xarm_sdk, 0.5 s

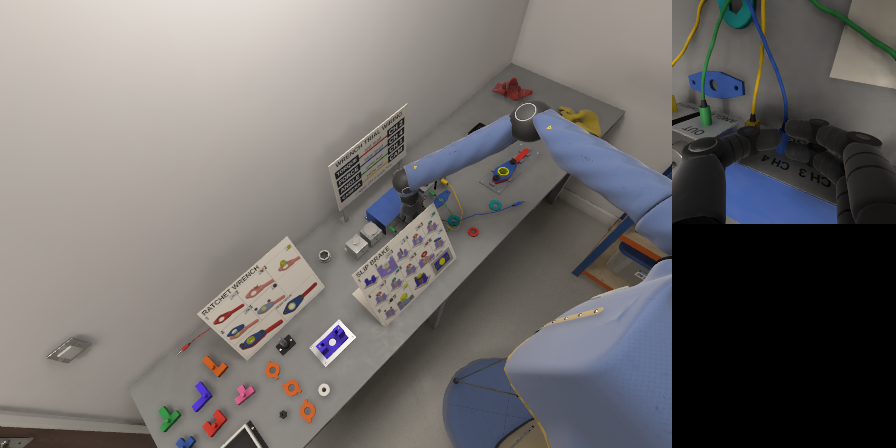R 852 -47 842, 19 -27 -94, -29 90 -32, 4, tips 0 -15 159, 15 10 159, -15 12 160. Base. Camera 139 512 2245, 51 -14 -85, -48 -87 -14
arm.set_servo_cartesian([852.4, -47.1, 841.8, -161.3, 5.5, -160.1])
arm.set_gripper_position(20)
arm.move_thumb(0.0, -14.8, 158.8)
arm.move_index(15.2, 10.3, 158.5)
arm.move_middle(-15.2, 12.1, 160.4)
base.move(0.0, 0.0, 0.0)

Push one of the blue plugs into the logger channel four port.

arm.set_servo_cartesian([852.2, -46.3, 843.1, -161.3, 5.7, -159.9])
arm.set_gripper_position(118)
arm.move_thumb(0.0, -23.6, 158.7)
arm.move_index(15.2, 22.3, 160.1)
arm.move_middle(-15.2, 22.1, 159.9)
base.move(-0.4, -0.1, 0.0)
